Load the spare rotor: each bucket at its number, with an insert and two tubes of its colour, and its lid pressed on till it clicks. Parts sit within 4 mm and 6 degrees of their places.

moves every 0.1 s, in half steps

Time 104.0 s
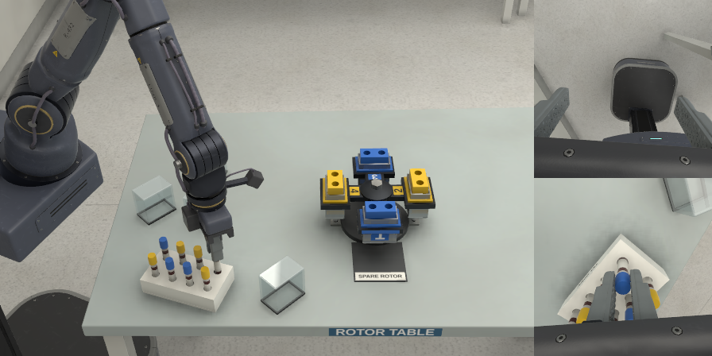C540 R465732476500600500540500408014e438609510 L344666651500600500589500455110e288596597

R502444500500498500500
R521454505500496500500
R543464511500494500500
R568464516500490500500
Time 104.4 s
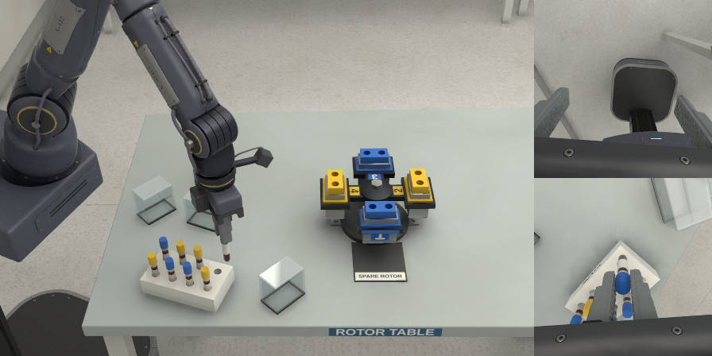C540 R471722478500600500543500410014e433604512 L344666651500600500589500455110e288596597

R588456521500488500500
R599454525500488500500
R599458527500488500500
R601462525500486500500
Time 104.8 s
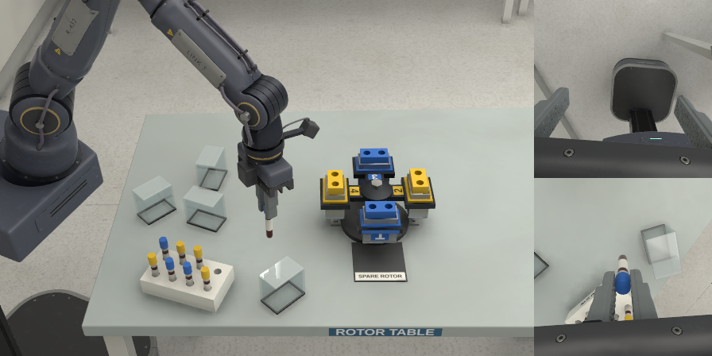C540 R493713483500600500551500414014e437607515 L344666651500600500589500455110e288596597

R603466526500486498500
R603470526500488498500
R603474526500486498500e556550517
R603476526500486498500
